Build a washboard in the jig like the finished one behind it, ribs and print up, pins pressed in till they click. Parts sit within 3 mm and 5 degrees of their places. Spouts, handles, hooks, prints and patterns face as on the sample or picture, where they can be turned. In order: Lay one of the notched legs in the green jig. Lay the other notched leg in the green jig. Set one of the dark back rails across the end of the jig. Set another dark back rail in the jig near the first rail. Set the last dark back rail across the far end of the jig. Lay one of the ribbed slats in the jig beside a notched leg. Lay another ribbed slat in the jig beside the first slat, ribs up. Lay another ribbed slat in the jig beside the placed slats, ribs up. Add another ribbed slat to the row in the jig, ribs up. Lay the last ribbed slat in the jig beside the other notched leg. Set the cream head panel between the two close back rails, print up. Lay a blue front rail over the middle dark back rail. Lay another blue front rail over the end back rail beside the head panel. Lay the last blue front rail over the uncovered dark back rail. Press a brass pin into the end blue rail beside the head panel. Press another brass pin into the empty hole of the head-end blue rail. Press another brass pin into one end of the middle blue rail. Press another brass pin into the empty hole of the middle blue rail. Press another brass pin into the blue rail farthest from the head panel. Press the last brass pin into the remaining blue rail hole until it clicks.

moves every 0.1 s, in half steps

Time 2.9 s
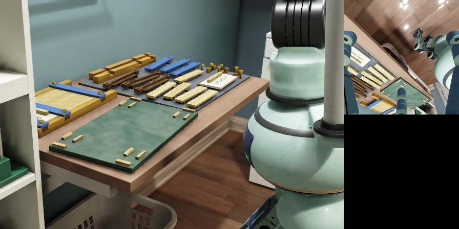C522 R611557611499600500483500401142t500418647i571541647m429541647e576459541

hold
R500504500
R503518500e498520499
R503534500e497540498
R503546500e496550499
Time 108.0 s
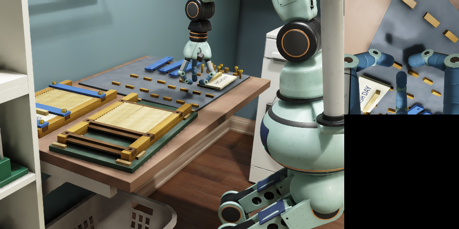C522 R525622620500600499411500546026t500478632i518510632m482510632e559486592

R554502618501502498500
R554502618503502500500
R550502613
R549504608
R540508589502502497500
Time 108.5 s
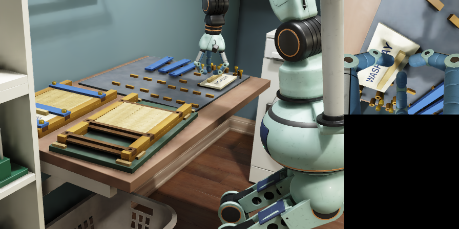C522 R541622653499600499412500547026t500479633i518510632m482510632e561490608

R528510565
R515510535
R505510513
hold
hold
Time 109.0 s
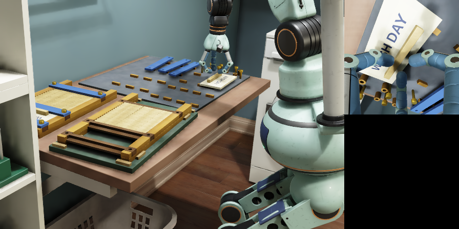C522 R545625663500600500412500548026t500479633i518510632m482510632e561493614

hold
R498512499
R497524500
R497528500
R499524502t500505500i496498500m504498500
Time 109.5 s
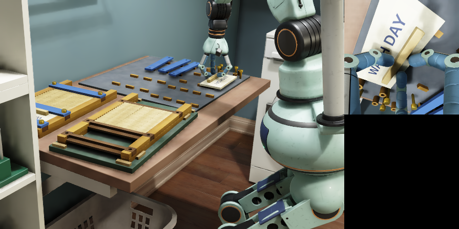C522 R544629663500600500412500548026t500479633i518510632m482510632e559495617

R500516500
Rt500505500i496498500m504498500
R501502498t500499500i496498500m504497500
Ri496497500m499500500
Rt500500499i499499499m501499499
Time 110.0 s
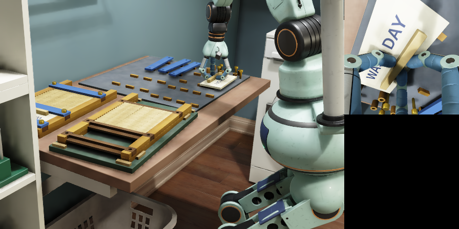C522 R544631663500600500412500548017t500481633i513508633m486508633e559496618

Rt500504498i498498497m503498497
Rt500505498i497498497m505497497
hold
hold
Rm501498499
hold
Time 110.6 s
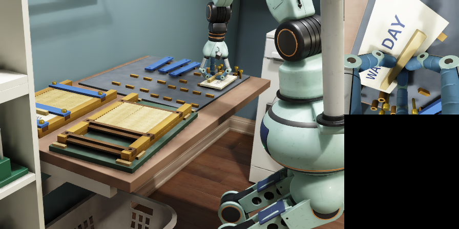C522 R544631663500600500412500548013t500483632i511508631m489508631e559496618

Rt500504498i499497499
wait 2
R500484500
R497466493499502502500
R483454469499510502500
R465452439500520500500
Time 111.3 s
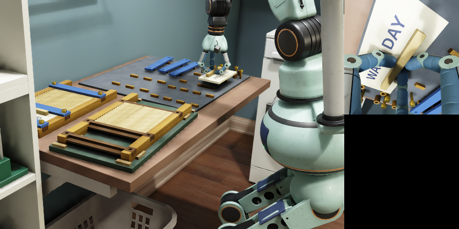C522 R542623658500600500415500553013t500483633i511508631m489508631e560492612

R448466413500528500500t500504497i500497499m500497499
R439482394498532499500
R435492387497534500500
R435498387497536500500
R435500387497536500500
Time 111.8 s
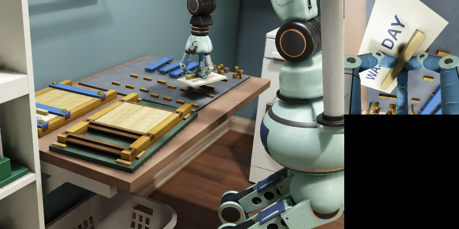C522 R526620629501600499435501576013t500483632i511508631m489508631e560486595

R434500388497536500500
R434500385497536500500
R435500384494536501500
R435502387494536501500m499497500
R435502387496536499500
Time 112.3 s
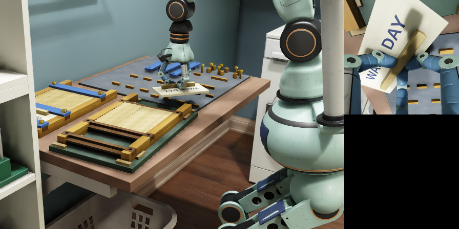C522 R508620599501600498465502594013t500483632i511508631m489508631e556486585

R432500384497536500500
R433500383497536500500
R435502384496536499500
R434502385496536499500
R435502384496536499500
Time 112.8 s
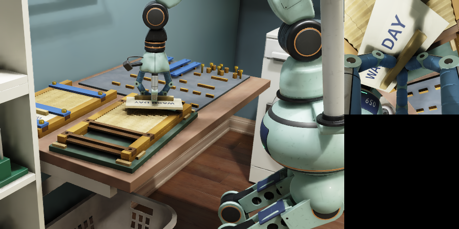C522 R490620568501600497498503600014t500483632i511508631m489507631e546491576

R436500385496536499500
R435500387497536500500
R435502387497536500500
R436504389497534498500
R440504397497532498500
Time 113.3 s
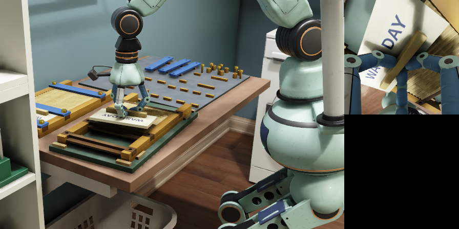C522 R473620537502600495531504595014t500483632i511508631m488507631e535500564

R453506414497528500500
R465508434497520500500
R481510465497510500500
R491510489499504502500
R498506499
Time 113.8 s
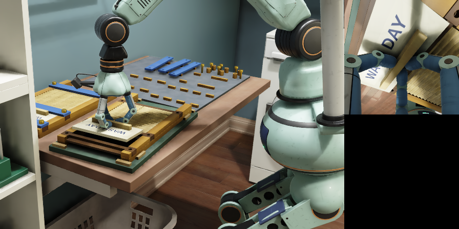C522 R466622526501600494543505590014t500483632i511508631m488507631e529508557

R500502500
hold
hold
R500502500500500497500
R500504500501498496500
R499506502502498497500i501497500
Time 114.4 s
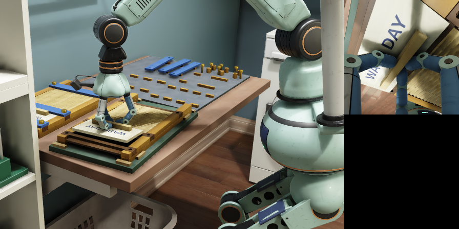C522 R466623526502600494542504590014t500483632i511508631m488507631e528508556

R499506502
R499506502
R500506503
R500506503503500500500
R500506500507500500500
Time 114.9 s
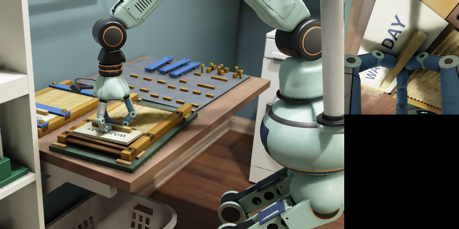C522 R466625526503600497542502591014t500483632i511508631m488507631e527510556

R500508497507500500500
R500510497
R501506498502500501500
hold
R500500500
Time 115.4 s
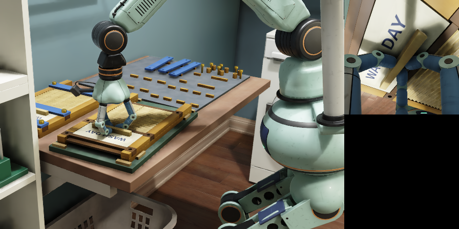C522 R466626526503600500542499591014t500483632i511508632m488507631e527511554

hold
Rt500503498
R500502500t500501499i500499500m500499500
Rt500499500i501501500m499501500
R500502500t500497500i503502500m497502500
R500500500
R500488500
R500474503i501500500m499500500
R502470514500502500500t500501500i502500500m498500500
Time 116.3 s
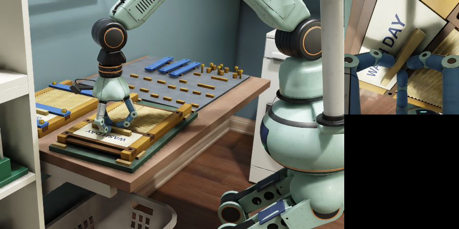C522 R466624526503600499542499591020t500479632i514509632m486509631e528510555

R507472532501506498500t500496501i507503501m493503501
R516480565501512498500t500489501i513506501m488506501
R523486596503518500500m489506501
R528492617503520500500t500493500
R529498623503522500500
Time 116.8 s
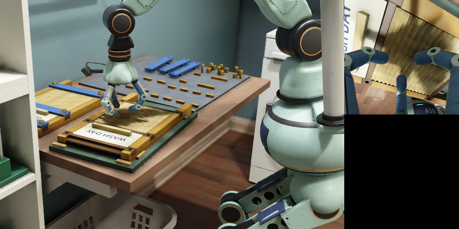C522 R471619546503600500553498585044t500469633i526515633m474515633e533501565

R529500623503522500500i501501500
R530500625503522500500
R530500625503522500500
R530500625503522500500
R530500625503522500500
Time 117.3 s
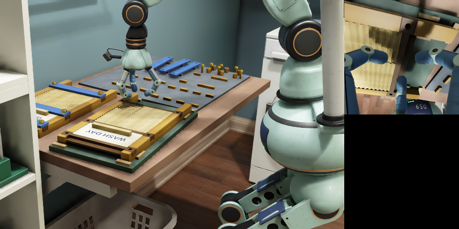C522 R480619581503600501570497571046t500469633i527516633m473515633e539496579

R530498625506522499500
R530500625506524499500
R529500623504522501500
R530500625504522501500
R530500625503522500500
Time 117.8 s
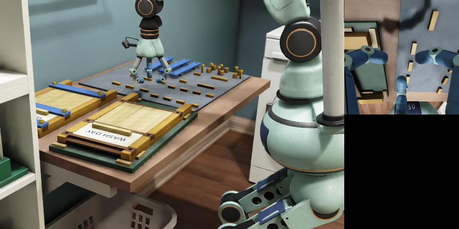C522 R488619615503600503584496555046t500469633i527516633m473516633e543495591

R528500624503522500500
R530502625504522501500
R531500624504522501500
R529500623504522501500
R528500624506522499500
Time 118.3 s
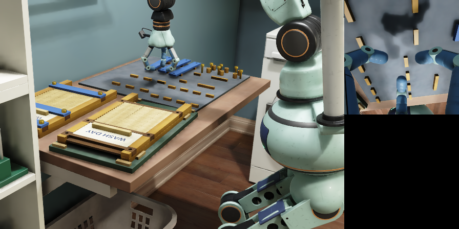C522 R496619649503600503593496535046t500469633i527516633m473516633e544499605

R528502627506522499500
R531502624504522501500
R531500624504524501500
R529500623504522501500
R528504624504522501500
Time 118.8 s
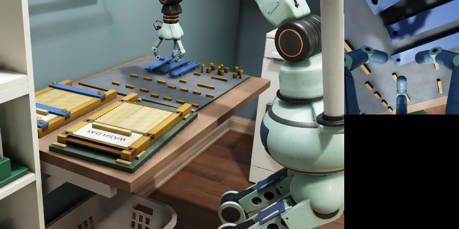C522 R505619684504600506599495514046t500469633i527516633m473516633e545508623

R527510619503522502500
R527518609503520502500
R521532583503514500500
R512540552503508500500
R504532525503504500500
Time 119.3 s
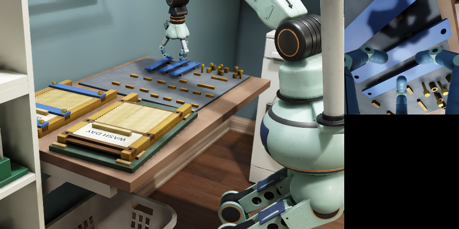C522 R511625709504600506600496499046t500469633i527516633m473516633e546523638

R503520507502502501500
hold
hold
hold
R500508500
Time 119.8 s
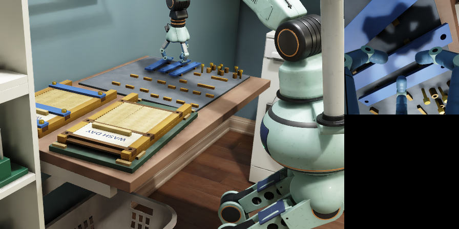C522 R511628710504600507600496498046t500469633i527516633m473516633e546524639

R500514500
R500516500
R500514500t500505500i495497500m505497500
R500508500t500511500i491495500m509495500
R500504500i491495500m509495500
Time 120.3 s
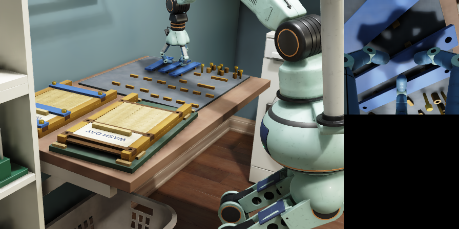C522 R511631710504600507600496498038t500473633i523514633m477514633e545526640

Rt500499500i496497500m505497500
Rt500500498i500500499m502497498
R500502500t500501497i500500499m503495496
Rt500503498i500501500m502496497
hold
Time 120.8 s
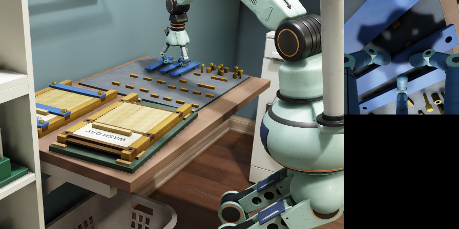C522 R511631710504600507600496498033t500473633i519511632m478514633e545526640

hold
R500484500i501500500
R498466496
R495446482500496500500i499500499
R490434462497490500500
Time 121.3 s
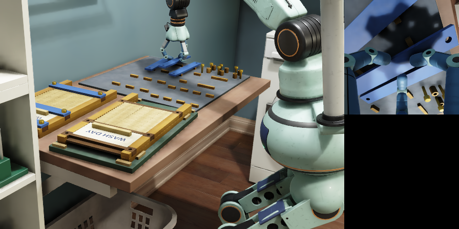C522 R511625708504600507600496499034t500473633i519511632m478514633e546522638

R482440431496480502500
R476462405494474501500
R472480393494472501500
R471494392494470501500
R472500393493470503500
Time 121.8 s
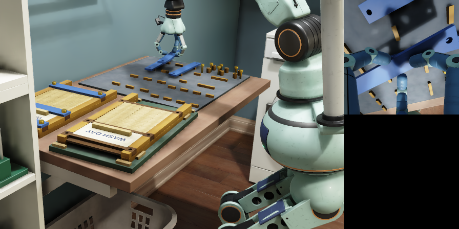C522 R504615684501600504597498523033t500473633i518511631m478514633e546507622

R472500390493472503500
R471498392495472504500
R471500392495470504500
R472500390495470504500
R472500393495472504500
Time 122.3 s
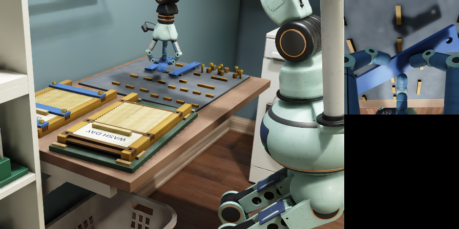C522 R497615656498600500589502546033t500473633i518511631m478514633e546498607

R472498393494472505500
R471498392494470505500
R470500389495470504500
R472500390497472505500
R472500393495472507500
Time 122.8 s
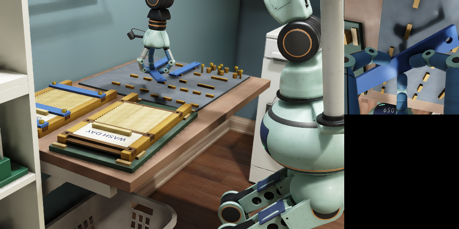C522 R488615623494600495570508571033t500473633i518511631m478514633e546493595

R472500393495470507500
R472500393497470505500
R472500393495472507500
R472500393495472507500
R472500390497472508500
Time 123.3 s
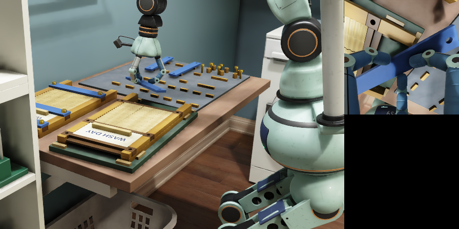C522 R480615593490599491548513587033t500473633i518511631m478514633e546492585

R472500390497472508500
R472500390497470508500
R471500392497470508500
R471500392497472508500
R471500392499472509500
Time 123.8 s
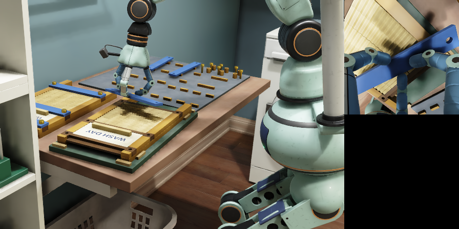C522 R472615563487598486521516596033t500473633i518511631m478514633e542493576

R473502391499472509500
R474506397499474509500
R476512405499474509500
R480522427498480506500
R485530451498488503500
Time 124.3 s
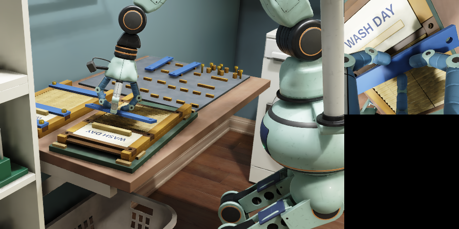C522 R466618537483597483496517599033t500473633i518511631m478514633e537498566

R493524475499494502500
R499514494499498502500
R500508500
hold
hold
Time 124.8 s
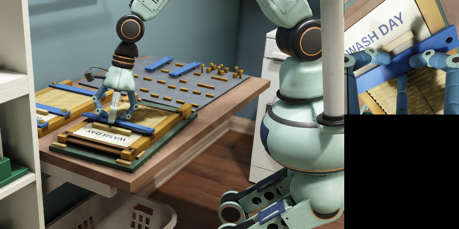C522 R465622534483597482493517598033t500473633i518511631m478514633e534501564

hold
R500504500498498499500
R500510500
R500510500498498499500
R500506500
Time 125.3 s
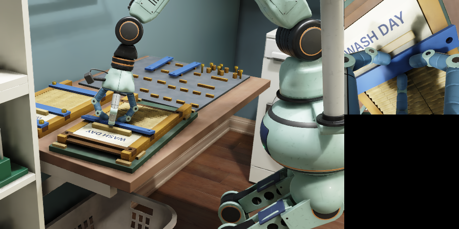C522 R465624533484597480492518598033t500473633i518511631m478514633e533502564

hold
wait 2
Rt500501500m501498499
R500498500t500501500m501500500
Rt500498500i502501500m498501500
R502498501t500496500i504502500m496502500
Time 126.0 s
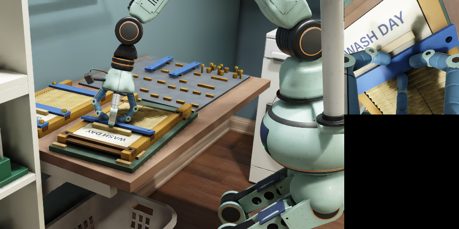C522 R465624534484597480492518598033t500473633i518511631m478514633e533502564

R502488504
R504478512t500496500i506503501m496502500
R511478540503498500500i505503501
R522484569506494499500t500499499
R530488589507492497500i503501501
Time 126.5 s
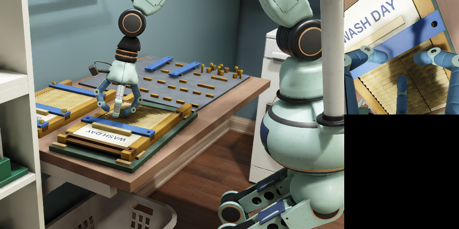C522 R467619542484597482490517598046t500468633i525515632m473516633e537498568

R534494602508492496500t500501500
R537498608508492496500m500499499
R537500608508492496500
R535500607508492496500
R536500606508492496500
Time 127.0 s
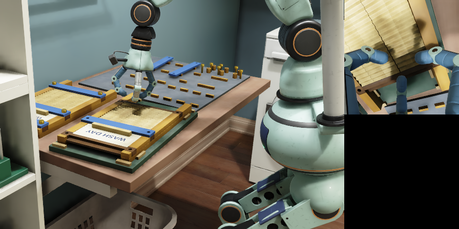C522 R477619571488598487483511598046t500469633i527515632m473515632e543493578

R536502606508492496500
R537500608508492496500
R536500610508492496500
R537500608509492494500
R536500606509492494500
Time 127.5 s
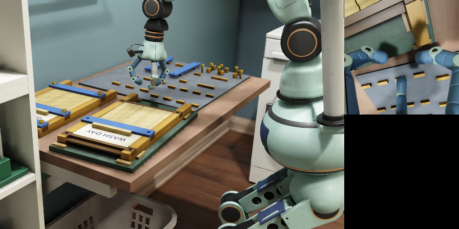C522 R488619600493599492475506597046t500469633i527515632m473515632e547492587

R535500607508492496500
R536502610508492496500
R537502608509492494500
R537500608509492494500
R535500604508492496500
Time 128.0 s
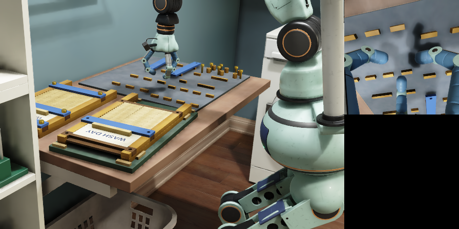C522 R498619630497600498468501595046t500469633i527515632m473515632e548493597

R535500604508492496500
R535500607508492496500
R535500607508492496500
R535502607507492493500
R535502607507492493500
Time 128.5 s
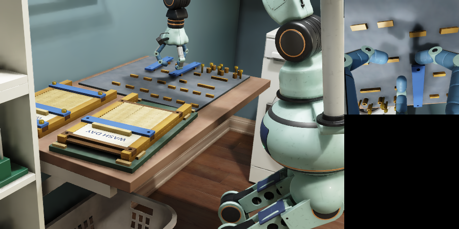C522 R508619659501600503461498592046t500469633i527515632m473515632e548497610

R535500607508492496500
R535500604508492496500
R536502603506492495500
R534510602506492495500
R531518592506494495500
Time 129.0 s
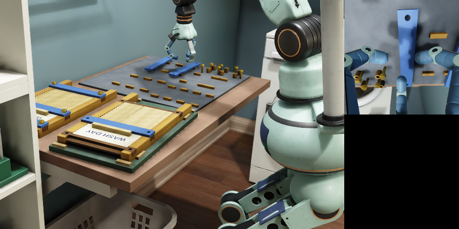C522 R518620688505600508453495588046t500469633i527515632m473515632e550505624

R524530568505496496500
R515540545504496498500
R505532521
R501518506
R501508498
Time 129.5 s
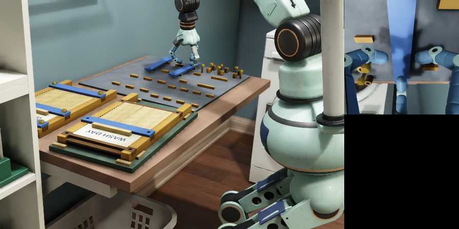C522 R521627699507599511451494587046t500469633i527515632m473515632e549513632

hold
hold
hold
R498508499
R498516499
R500518500
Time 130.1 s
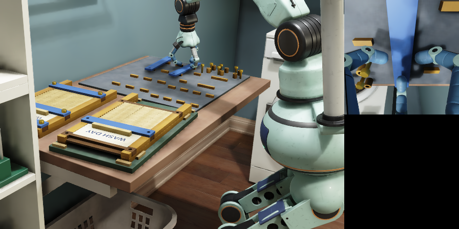C522 R521629699507599511451494587046t500469633i527515632m473515632e548514632

R500514500t500504500i495497500m505497500
R500508500t500510500i491495500m509495500
R500504500t500510500i494497500
Rt500505500i495498500m504498500
Rt500500498i498497498m500500499
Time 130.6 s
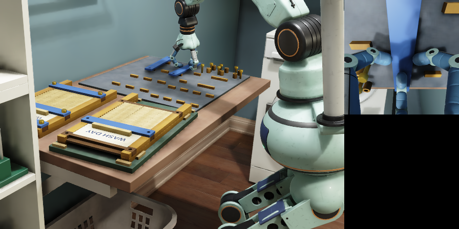C522 R521631699507599511451494587033t500475634i522515634m481511632e548514633

Rt500500498i496496497m500500499
hold
Rt500502499i497497498
hold
hold
